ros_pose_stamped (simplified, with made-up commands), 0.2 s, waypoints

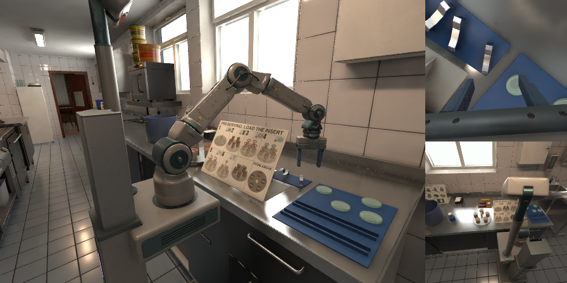R 598 -223 105, -4 -3 -100, 69 -72 -1, 71. Base. Camera -233 -610 429, 59 76 -25, 78 -62 -3
pose: {position: {x: 0.5983, y: -0.2227, z: 0.1048}, orientation: {x: 0.928, y: 0.371, z: -0.025, w: 0.004}}
gripper: {position: 0.0713}
base: {forward: 0.0000, left: 0.0000, turn_left: 0.000}

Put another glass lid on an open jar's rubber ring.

pose: {position: {x: 0.5891, y: -0.2987, z: 0.0654}, orientation: {x: 0.933, y: 0.360, z: -0.001, w: -0.001}}
base: {forward: -0.0001, left: 0.0001, turn_left: 0.001}
